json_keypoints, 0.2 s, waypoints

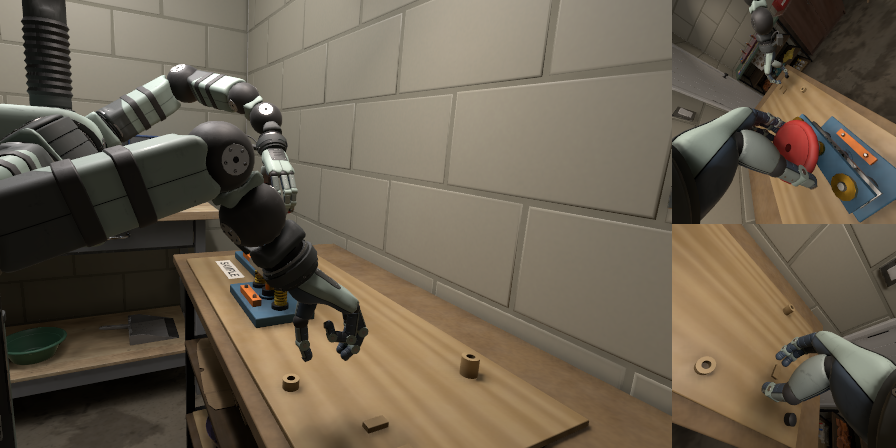R 370 -466 98, -1 1 -100, 99 -15 -1, 34, tips 12 16 104, 20 62 105, 5 63 105, -9 34 56. L 429 -91 223, 0 0 -100, 0 100 0, 75, tips 13 4 105, 17 -83 106, 4 -84 105, -11 -79 102. Base. Camera 145 -887 353, 47 86 -19, 88 -47 6
{"right": {"points": [371.1, -466.5, 218.0, 343.6, -461.6, 98.2, 397.2, -470.0, 97.8], "thumb": [12.4, 15.8, 104.3], "index": [19.7, 62.4, 105.2], "middle": [5.1, 63.1, 105.2], "ring": [-8.7, 34.0, 55.7]}, "left": {"points": [429.3, -90.7, 342.6, 429.6, -43.6, 222.4, 429.3, -138.9, 222.8], "thumb": [13.1, 4.2, 105.1], "index": [17.3, -83.5, 105.7], "middle": [3.5, -83.9, 105.1], "ring": [-10.5, -79.4, 102.4]}, "base": [0.0, 0.0, 0.000]}

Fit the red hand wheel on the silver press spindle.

{"right": {"points": [364.4, -511.0, 198.8, 337.4, -505.7, 78.8, 391.2, -516.0, 78.8], "thumb": [12.4, 15.5, 104.3], "index": [19.6, 62.5, 105.0], "middle": [5.0, 63.3, 105.3], "ring": [-8.7, 34.0, 55.1]}, "left": {"points": [420.9, -101.1, 338.1, 421.1, -62.6, 217.6, 421.0, -143.0, 218.7], "thumb": [13.1, -21.8, 107.1], "index": [16.7, -66.1, 107.6], "middle": [3.5, -73.3, 105.3], "ring": [-10.3, -77.8, 102.5]}, "base": [0.0, -0.1, 0.000]}
